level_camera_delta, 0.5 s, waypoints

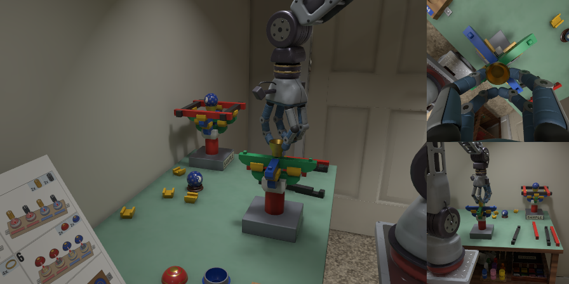R 163 260 781, 0 100 1, -53 0 85, 34, tips 18 -25 146, 18 25 146, -18 6 141, -18 -6 141. Base. Camera 1263, -1 32 95, 100 2 0

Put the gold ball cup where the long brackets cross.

R500502501500498500485t500518494i500475491m500496498r500504498 B500500500
